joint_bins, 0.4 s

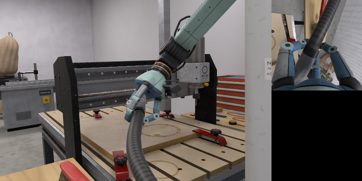R joints -53 18 109 49 57 -92, 130 474 208, -55 46 -70, -19 75 64, 11, tips 0 -29 145, 3 6 147, -4 -2 146. Torso joints 285. Camera -453 334 359, 97 20 -13, 20 -98 -3

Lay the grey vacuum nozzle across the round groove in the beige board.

159 131 123 102 127 96 28 128 128 128 128 128 128 128 128 128 128
